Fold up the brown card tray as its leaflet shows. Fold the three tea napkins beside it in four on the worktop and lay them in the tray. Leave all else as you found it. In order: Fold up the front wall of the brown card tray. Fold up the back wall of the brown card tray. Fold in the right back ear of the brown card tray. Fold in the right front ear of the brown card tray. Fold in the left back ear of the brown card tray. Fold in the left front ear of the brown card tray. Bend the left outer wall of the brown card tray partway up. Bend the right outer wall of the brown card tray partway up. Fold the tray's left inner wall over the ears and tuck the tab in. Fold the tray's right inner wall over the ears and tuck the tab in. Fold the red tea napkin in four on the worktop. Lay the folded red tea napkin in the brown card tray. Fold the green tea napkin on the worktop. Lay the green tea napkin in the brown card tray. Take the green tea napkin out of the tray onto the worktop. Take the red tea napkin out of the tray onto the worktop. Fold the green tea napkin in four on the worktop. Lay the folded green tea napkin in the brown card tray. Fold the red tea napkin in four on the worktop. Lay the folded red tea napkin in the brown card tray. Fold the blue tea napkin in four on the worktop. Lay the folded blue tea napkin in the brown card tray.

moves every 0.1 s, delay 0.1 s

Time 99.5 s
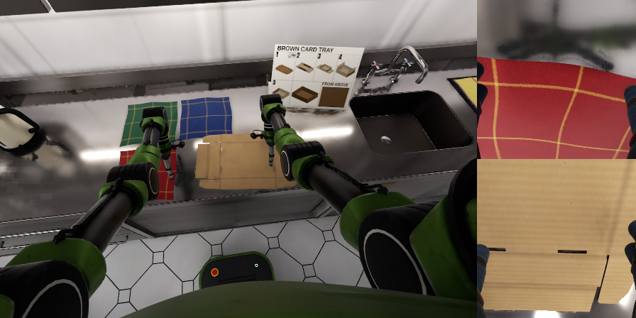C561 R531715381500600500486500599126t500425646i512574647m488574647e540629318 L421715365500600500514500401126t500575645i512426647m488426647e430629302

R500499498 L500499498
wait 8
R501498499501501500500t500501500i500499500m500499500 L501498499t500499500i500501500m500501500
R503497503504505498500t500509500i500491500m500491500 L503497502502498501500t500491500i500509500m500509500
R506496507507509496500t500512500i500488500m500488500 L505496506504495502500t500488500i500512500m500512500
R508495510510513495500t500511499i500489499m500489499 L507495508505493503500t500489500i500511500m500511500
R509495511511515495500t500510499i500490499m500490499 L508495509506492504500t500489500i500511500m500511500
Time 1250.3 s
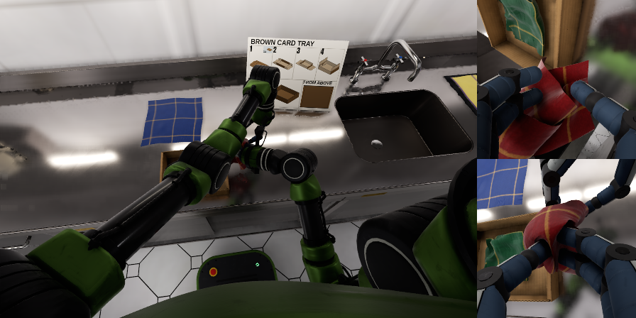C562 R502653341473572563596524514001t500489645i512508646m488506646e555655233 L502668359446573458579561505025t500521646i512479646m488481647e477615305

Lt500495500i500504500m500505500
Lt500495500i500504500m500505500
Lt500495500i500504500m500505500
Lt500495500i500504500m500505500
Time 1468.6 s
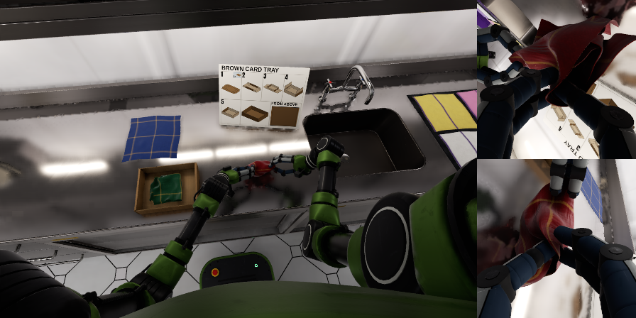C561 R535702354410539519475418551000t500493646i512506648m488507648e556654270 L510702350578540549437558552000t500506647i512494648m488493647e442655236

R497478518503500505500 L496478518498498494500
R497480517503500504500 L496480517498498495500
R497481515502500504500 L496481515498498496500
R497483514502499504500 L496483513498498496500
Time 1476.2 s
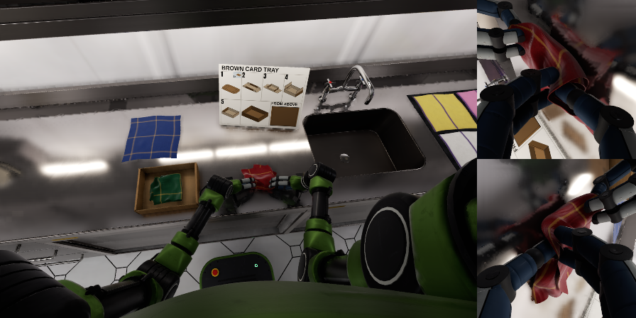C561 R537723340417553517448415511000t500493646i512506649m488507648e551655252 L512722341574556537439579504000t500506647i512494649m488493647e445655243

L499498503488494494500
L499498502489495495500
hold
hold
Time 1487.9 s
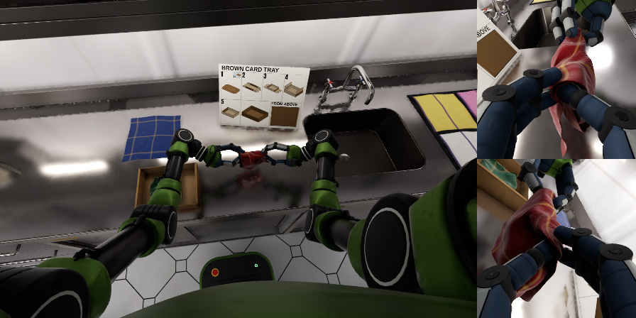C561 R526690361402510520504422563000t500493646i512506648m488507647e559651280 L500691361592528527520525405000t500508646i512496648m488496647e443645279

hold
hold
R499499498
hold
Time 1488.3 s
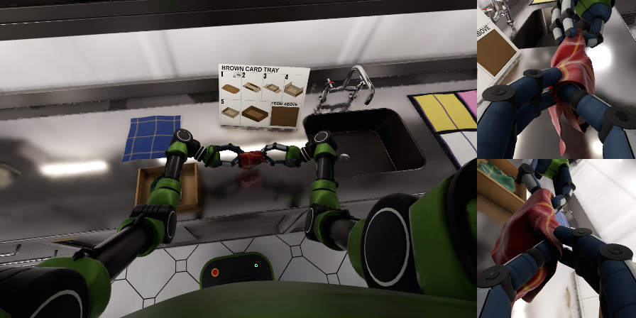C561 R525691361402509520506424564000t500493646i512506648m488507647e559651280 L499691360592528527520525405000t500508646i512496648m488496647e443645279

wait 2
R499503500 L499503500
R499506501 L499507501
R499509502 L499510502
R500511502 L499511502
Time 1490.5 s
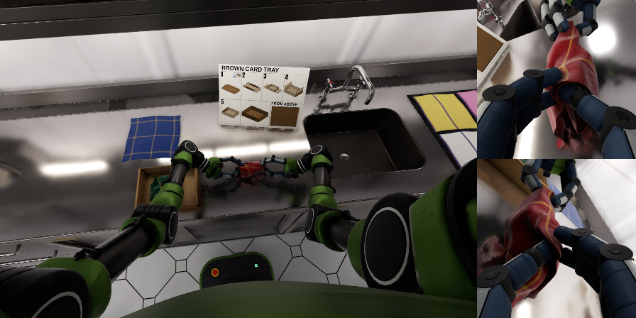C561 R526708356403513520502420560000t500493646i512506648m488507647e559651279 L500709355591532525508546412000t500508646i512496648m488496647e444645278

R501511484506499493500 L502511484518507509500
R501511484506498493500 L502511484518508509500
R501511484507498492500 L502510484519508510500
R501510485508498491500 L502510484520508510500
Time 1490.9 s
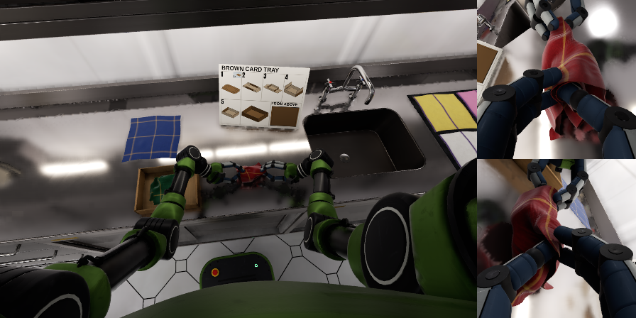C561 R527712351404519520495417555000t500493646i512506648m488507647e557653273 L500713350590536524496562422000t500508646i512496648m488496647e445649270

R501510485509497490500 L502510484520508510500
R501509486510496489500 L503509484521508510500
R501508486511496489500 L502509484520507510500
R501507486511496489500 L502508485520507510500
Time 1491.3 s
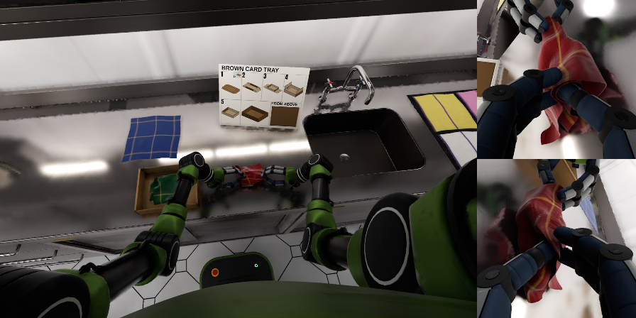C561 R527716347405527519485413547000t500493646i512506648m488507647e555654267 L501716346588541525482576438000t500508646i512496648m488496647e445652262

R501507487511496489500 L502508485519507509500
R500507487510496489500 L502507487519507509500
R500506489509496490500 L502507488518507508500
R500506489509497491500 L501506489517506508500
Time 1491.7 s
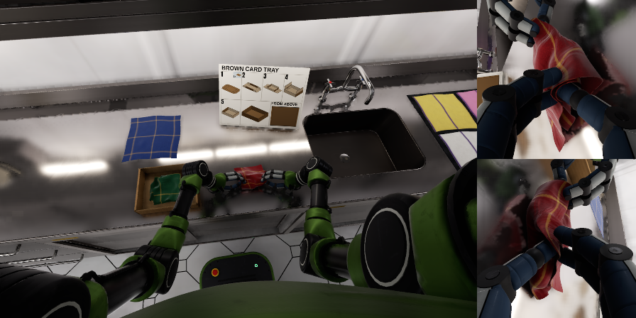C561 R528718343408536518472411536000t500493646i512506648m488507647e553655260 L502719342586544527470585457000t500508646i512496648m488496647e445654253

R501505490508497492500 L501505489515506508500
R501504491507497493500 L501504490514505508500
R500504492506496493500 L501504491513505508500
R500503493506496494500 L502504492512505507500
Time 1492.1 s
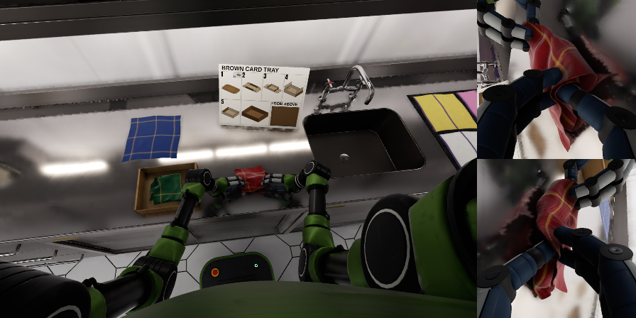C561 R528721340411542518463411527000t500493646i512506648m488507647e552655254 L502721339583547529460588474000t500508646i512496648m488496647e444655246

R500504494505497494500 L501504493511504507500
R500503494505497495500 L501503494511504506500
R500503494505497495500 L501503494510504506500
R500502495505497495500 L501502494510504506500
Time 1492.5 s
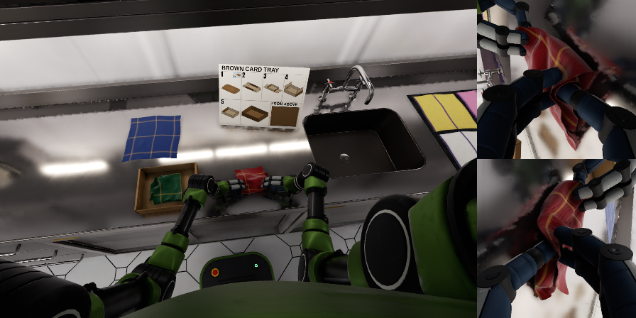C561 R528722339413546518457412521000t500493646i512506648m488507647e551655251 L503722337581549531453587486000t500508646i512496648m488496647e444655242

R500501496
R499501497
L500500498
hold
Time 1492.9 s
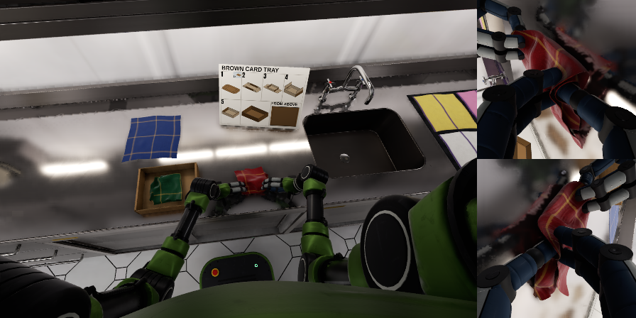C561 R528723338415550517452413515000t500493646i512506648m488507647e551655249 L503723336580551532447585496000t500508646i512496648m488496647e443655239

hold
R500499499
hold
R500498499500500501500 L499498501499500499500
R500497501499501502500 L499495504496500497500
R500496503498502503500 L498493507494500494500
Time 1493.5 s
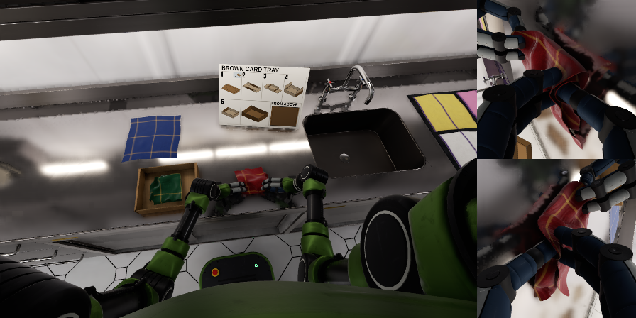C561 R528723337415550517452413515000t500493646i512506648m488507647e551655249 L503723336580551532447585496000t500508646i512496648m488496647e443655239

R500495504497502504500 L498491509492500493500
R500494505496502504500 L497490509491500492500
R500493505496502504500 L497488510490500491500
R500493505496503505500 L497488509489500490500
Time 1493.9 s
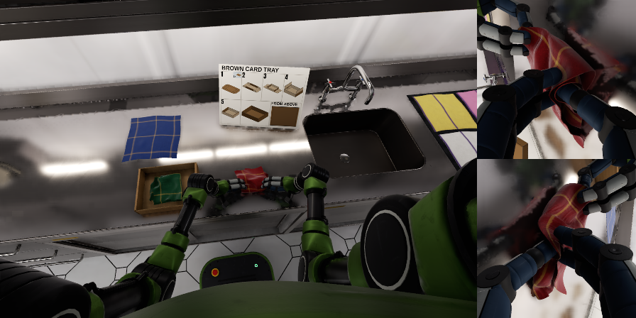C561 R528721339414547518456412518000t500493646i512506648m488507647e551655251 L503721338583548529453588490000t500508646i512496648m488496647e444655243

R500492505496503505500 L497487510489500490500
R499492505495503506500 L497488510488500490500
R499491506495503506500 L497487511487498490500
R499491507495503506500 L498488511485497490500
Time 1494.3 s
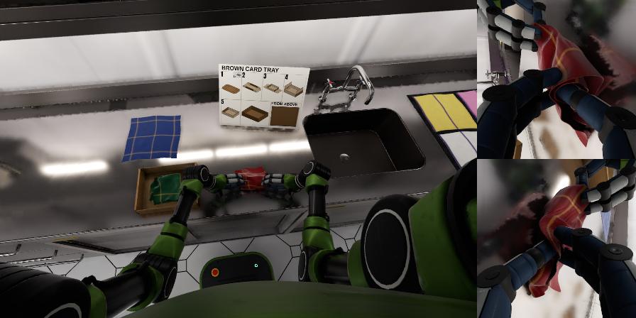C561 R528719341412543518461411524000t500493646i512506648m488507647e552655254 L502717341588542524462590479000t500508646i512496648m488496647e445654250

R499490508495503506500 L498488511484496490500
R499490508494503507500 L498487511483495490500
R499490508494503507500 L497487511482495489500
R499489508493502508500 L497487511481495489500
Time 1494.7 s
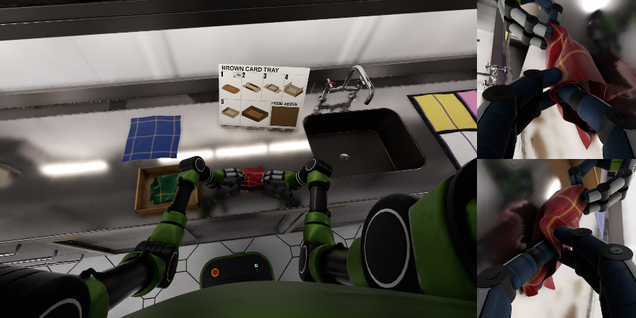C561 R528716343410538519468410530000t500493646i512506648m488507647e552655257 L501714345591536521473589463000t500508646i512496648m488496647e445653258

R499489508493502508500 L497487511481495488500
R499489508492502508500 L497487511481494488500
R499489509493503508500 L497487511480494488500
R499489508492503508500 L497486511480494488500
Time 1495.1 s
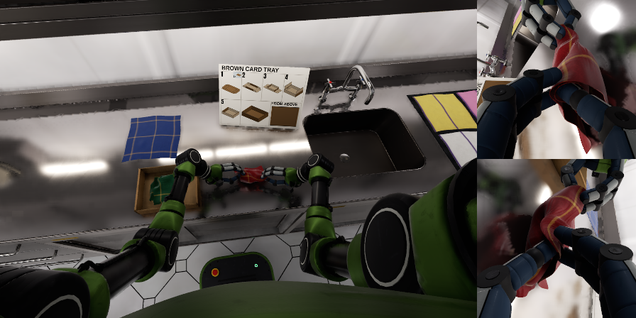C561 R528713346407532518477410538000t500493646i512506649m488507647e554655262 L501710348594529519487582444000t500508646i512496648m488496647e444650266

R499488509492503508500 L497486510480494488500
R499488509492502508500 L497486510481494488500
R499487509493502508500 L497486509481495488500
R499487509493502507500 L498486509482495488500
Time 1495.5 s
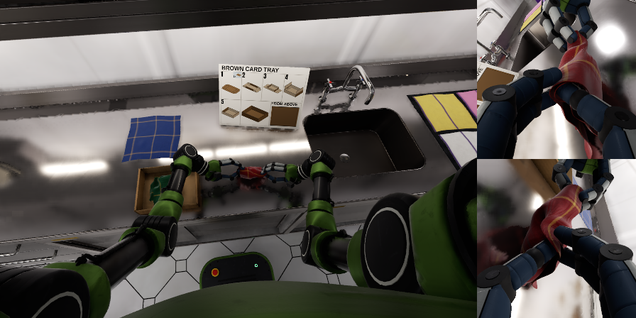C561 R527710349405525519486412546000t500493646i512506649m488507647e555654267 L500706352596521521501569427000t500508646i512496648m488497647e443647274

R499486509493502507500 L498486508482495488500
R499486509494502507500 L498486508483495489500
R498485509494502507500 L498486508484495489500
R498484509494501506500 L498487507485495490500
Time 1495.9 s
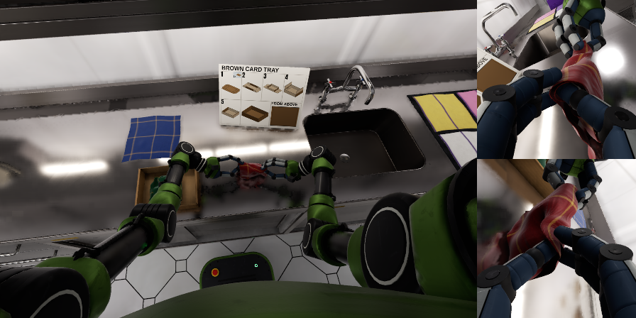C561 R527706352404519519494415553000t500493646i512506649m488507647e557653271 L499701355597513523513552416000t500508646i512496648m488497647e443644281

R498483510494501506500 L498488506486495490500
R499483509495501505500 L498489505486496491500
R499482510495501505500 L498489504487496492500
R499482509496501504500 L498489504488497492500
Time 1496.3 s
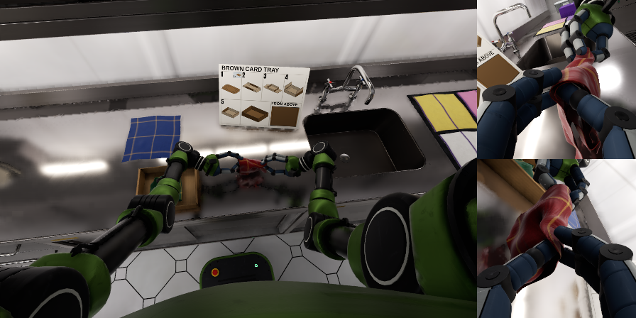C561 R526701355403514520500419558000t500493646i512506648m488507647e558652275 L499698357596506526522536410000t500508646i512496648m488497647e442641286

R498482509496500504500 L499489504489497493500
R498482508496500504500 L499490503490497493500
R498482508496500504500 L499491503490497493500
R499486506497501503500 L499492502492497495500
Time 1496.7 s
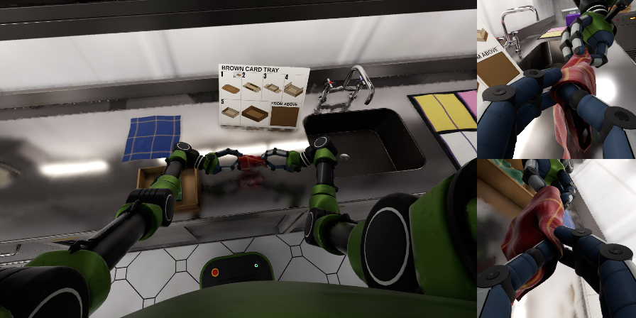C561 R526695358403511520504422562000t500493646i512506648m488507647e559651278 L499694359596502529528523407000t500508646i512496648m488497647e441639289

R499490504
hold
R500497500500500501500 L499498498499500499500
R500499499
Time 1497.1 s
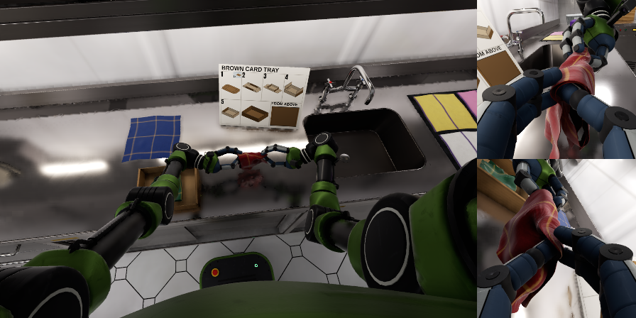C561 R526692360403509520506424564000t500493646i512506648m488507647e559651279 L499693360595500531531515406000t500508646i512496648m488497647e441638289

hold
hold
hold
hold
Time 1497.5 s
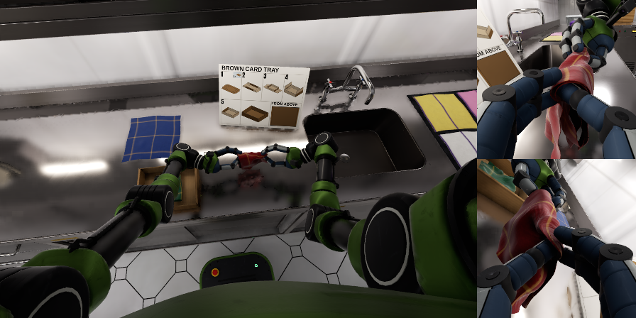C561 R526692361402508520507424564000t500493646i512506648m488507647e559651280 L498693360595500531531514406000t500508646i512496648m488497647e441638290

hold
R498499506501500499500 L499498506500498502500
R497500515502500498500 L498499513500495504500
R496500521503501497500 L497499519500493505500
R495501523504501497500 L496500521500493506500
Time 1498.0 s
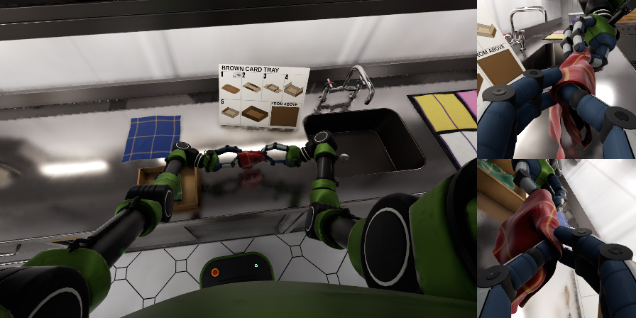C561 R526692362402509520506423564000t500493646i512506648m488507647e559650281 L498693362595501533532515406000t500508646i512496648m488497647e441638291

R495501522504501497500 L496501520499493506500
R496502520504501497500 L497501519499492507500
R497503518504501497500 L497502516499492507500
R497504515504501497500 L498502513500491507500
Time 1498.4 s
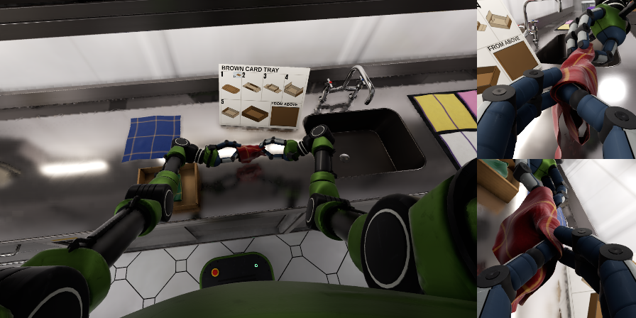C561 R524693370403511522504420560000t500493646i512506648m488507647e560648287 L497694370591509541539516409000t500508646i512496648m488497647e441637291

R497504513505501497500 L498503511500491507500
R497505509505501497500 L498504508500491508500
R498506505506500496500 L499505504500493507500
R499508501507500496500 L499506500501496506500
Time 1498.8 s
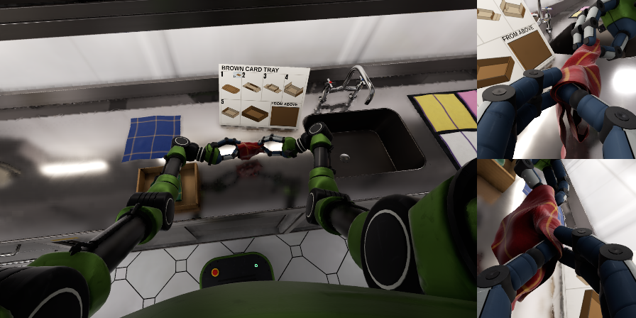C561 R524694374404513523502417556000t500493646i512506648m488507647e560647290 L497695374586516549546520413000t500508646i512496648m488497647e441640286

R500510496508499496500 L500509495502499504500
R501513492509498496500 L500512492503503503500
R501515487509497495500 L501515487503505502500
R502516484510497495500 L502516485504506502500
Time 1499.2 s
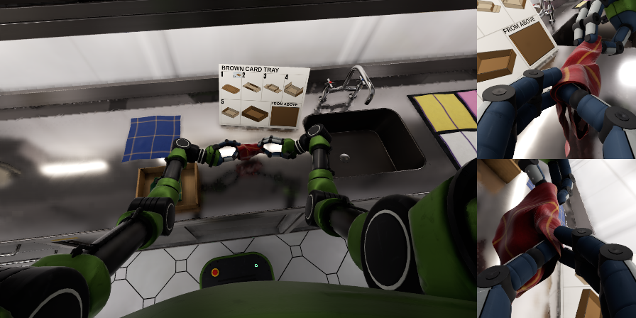C561 R524698374404515523498413549000t500493646i512506648m488507647e559647289 L497698373585519550545524414000t500508646i512496648m488497647e442642284

R502516482511497495500 L502516482505507504500
R503514480512497494500 L502515480507508505500
R503513477512497494500 L502512477508510506500
R503511475512497493500 L503512475510510507500
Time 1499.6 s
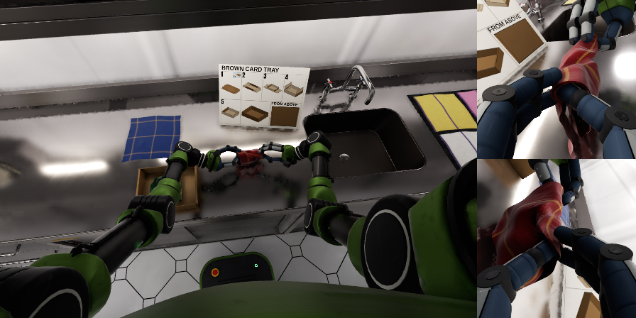C561 R525703369404518522491408538000t500493646i512506648m488507647e558650283 L497704368587519545538530412000t500508646i512496648m488497647e442642284

R503511474512496494500 L503511473510511508500
R503510473512496493500 L503510472511511508500
R503510473512496493500 L503510472512511509500
R503510474512496493500 L503510474514511509500
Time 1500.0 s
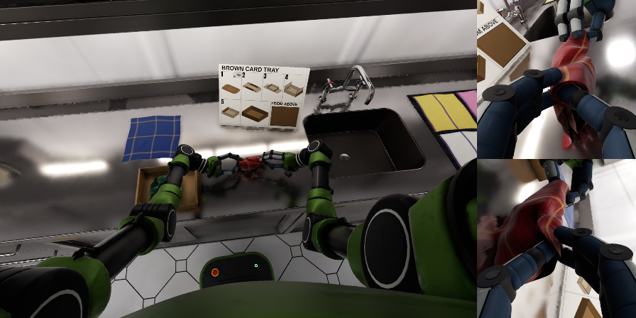C561 R526707361405522520483405526000t500493646i512506648m488507647e557652275 L499707360590522536525542413000t500508646i512496648m488497647e443644280

R502511475511496493500 L503511475516512510500
R502511477510496492500 L503511476517512510500
R502511478510497492500 L503510477518512511500
R502510479510497492500 L503510478518512511500
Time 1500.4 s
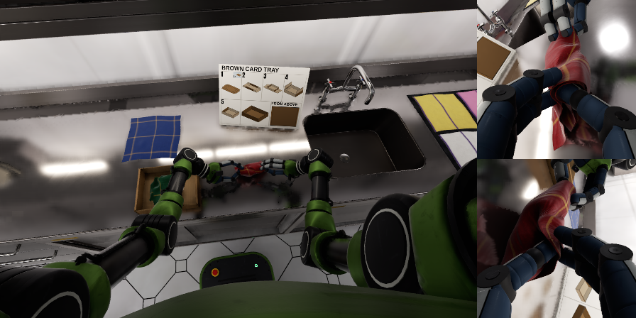C561 R527710354406528519475404514000t500493646i512506648m488507647e555654266 L500711352592526529509558419000t500508646i512496648m488497647e443648273

R502510479510497492500 L503510480519511511500
R502509480509497492500 L503510481519511511500
R501509482509496492500 L503509481518511510500
R501509483508496492500 L503508482518510510500
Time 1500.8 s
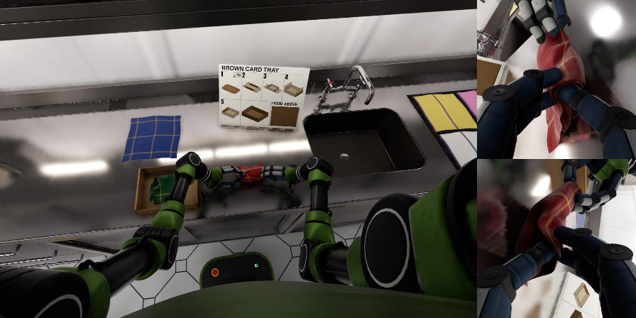C561 R527714348408534519466406503000t500493646i512506648m488507647e553655257 L501714346592532524492573432000t500508646i512496648m488497647e444650266

R501508484507496492500 L503508483517510510500
R501508484507497493500 L503508484517509510500
R501507485506497493500 L502507486517509509500
R501507486506497493500 L502506486516508509500
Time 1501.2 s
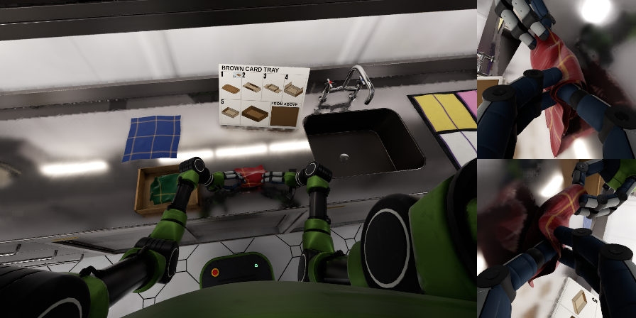C561 R528717343410540518459409494000t500493646i512506648m488507647e551655251 L502717341590538520477583449000t500508646i512496648m488497647e445652259

R501507487506497493500 L502506487516508509500
R501506488506497494500 L502505488515507508500
R501506489505497494500 L502505489514507508500
R500505490504498495500 L501505490513507507500
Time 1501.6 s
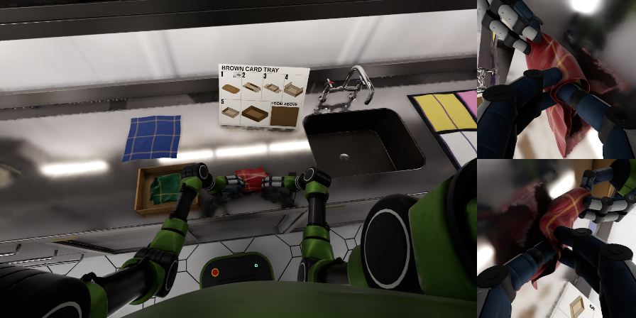C561 R528719339412545518453413487000t500493646i512506649m488507647e550655246 L502719338588543519465587466000t500508646i512496648m488497647e445654252

R500504491504498495500 L501505491512506507500
R500504492503498496500 L501504491511506506500
R501504493503498496500 L501504492510505505500
R501503493503498496500 L501503492509505505500
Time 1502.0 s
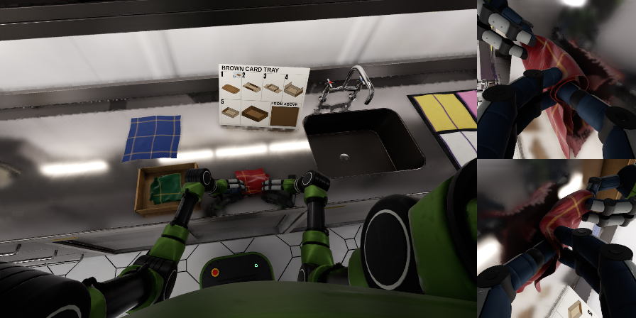C561 R529721337414548518449416482000t500493646i512506649m488507647e549655243 L503721335586547519457588479000t500508646i512496648m488497647e445655248

R501503493503498496500 L501503493509505505500
R501503494503498496500 L501503493509504505500
R500503494502498497500 L500503494509504505500
R500503495502498497500 L500502494508504504500
